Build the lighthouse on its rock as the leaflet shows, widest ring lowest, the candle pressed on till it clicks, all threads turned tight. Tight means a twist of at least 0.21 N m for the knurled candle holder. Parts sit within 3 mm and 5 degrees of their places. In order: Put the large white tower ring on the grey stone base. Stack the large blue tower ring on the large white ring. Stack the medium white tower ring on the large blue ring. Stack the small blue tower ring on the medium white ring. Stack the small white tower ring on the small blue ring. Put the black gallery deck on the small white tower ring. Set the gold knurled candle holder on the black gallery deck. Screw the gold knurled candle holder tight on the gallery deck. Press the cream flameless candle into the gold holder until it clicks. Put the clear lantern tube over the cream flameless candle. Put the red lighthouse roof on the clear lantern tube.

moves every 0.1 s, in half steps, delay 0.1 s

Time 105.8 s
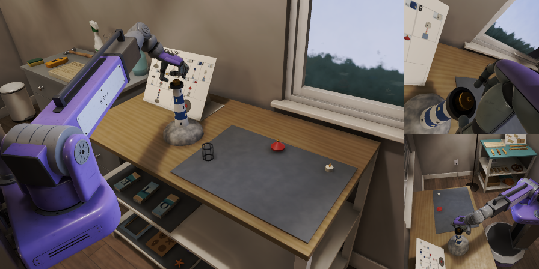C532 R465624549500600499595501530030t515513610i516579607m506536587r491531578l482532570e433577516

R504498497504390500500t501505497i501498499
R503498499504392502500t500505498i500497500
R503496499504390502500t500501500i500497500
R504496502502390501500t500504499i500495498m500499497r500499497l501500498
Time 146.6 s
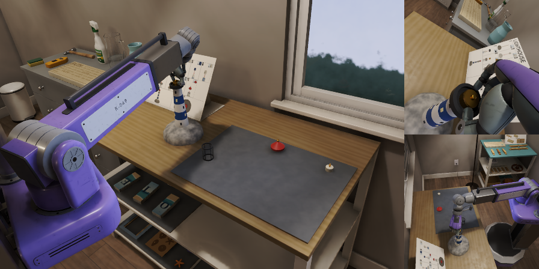C532 R465629550500600500449500586017t517522605i517573605m507536587r491532578l482532570e470581507

R501498498500506500500t500502499i500499500
R502500496500508500500t501505499i501495500
R500498496500510500500
R499498497500510500500t501504500i501495500
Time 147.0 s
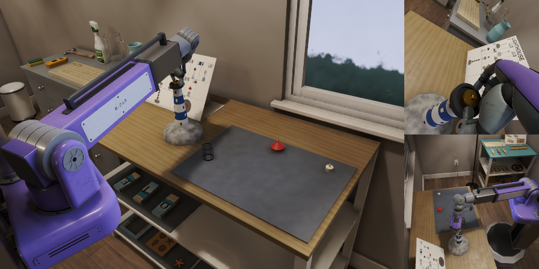C532 R466629550500600500452500588013t517525604i517570605m507536587r491532578l482532570e469581506

R499498497500510500500i500495500
R499498497500520500500t500497500i499500500
R500500496500554500500t500502499i500496498m500500498r500499498l501500499
R501500494500592500500t500507498i501492496m500498496r500499496l501499496
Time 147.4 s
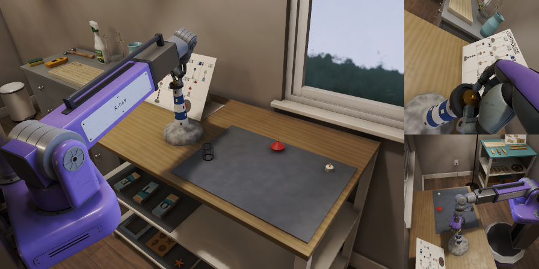C532 R465629550500600499465500594011t517525604i517568605m507536587r491532578l482532570e467581505

R499498493501610498500t501511497i502489495m500498496l502499496
R498498495501612498500m500498496r500499496l502499496
R497498494501614498500t502511496i502488495m500498496r500499496l502500496
R496498495501614498500m500498496r500499496l501500496
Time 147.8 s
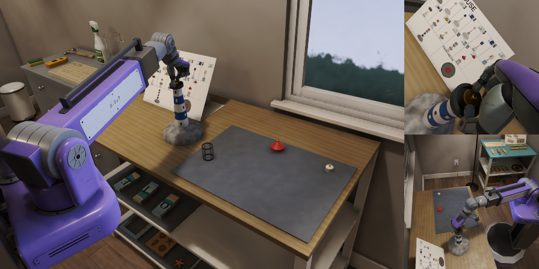C532 R465629549498600499542501591008t516527604i518566604m507534582r492530574l483531566e450582500

R496498495500614496500m500499496r500499496l501499496
R497500496499614497500t502511495m500499496r500499496l501499496
R496500498499614497500m500499496r500499496
R496500498499614497500m500499496r500499496l500500498
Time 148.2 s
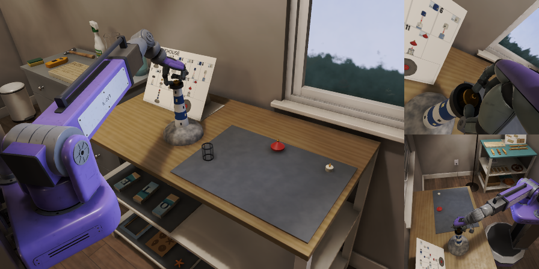C532 R465629549499600501598501520006t517527605i518566604m507532577r492529569l484530560e433581515

R496500500498614499500m500499496r500499496l500501498
R497500501496606500500
R497500501496568500500m500500497r500500496l500501499
R500500500
